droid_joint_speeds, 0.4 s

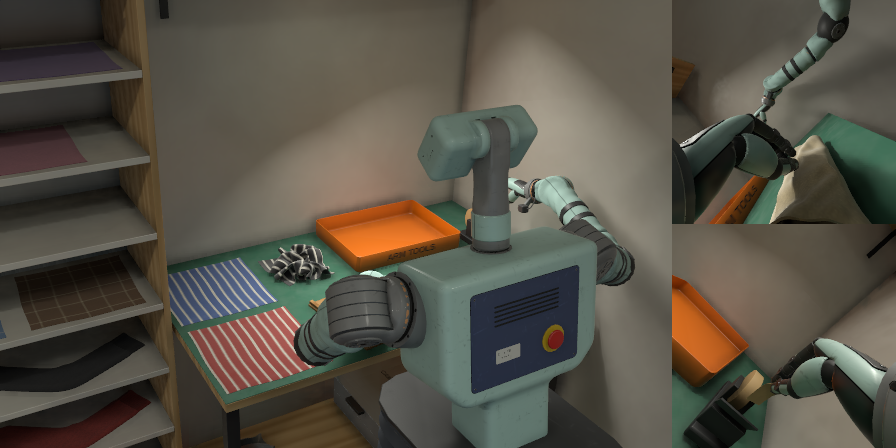R joints 29 57 10 73 79 -45 -7, 634 -547 160, 52 0 -86, 86 1 52, 0, tips 11 34 105, 16 42 105, 3 40 106. L joints 56 5 -52 64 123 -33 -70, 474 -225 49, 6 -69 -72, -6 72 -70, 2, tips 13 -32 104, 18 -46 105, 3 -47 105. Torso joints 198. Base. Camera -789 782 1013, 78 -44 -44, -49 -87 2

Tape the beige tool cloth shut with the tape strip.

[-0.02, 0.02, 0.02, 0.05, 0.00, -0.01, 0.04, 1.00, 0.000, 0.000, 0.000, 0.000, 0.000, 0.000, 0.000, 0.000, 0.000, 0.00, 0.00, 0.00, 0.00, 0.00, 0.00, 0.00, 0.92, 0.000, -0.001, -0.003, 0.000, 0.000, 0.000, 0.000, 0.000, 0.000, 0.000, 0.000, 0.000, 0.000]
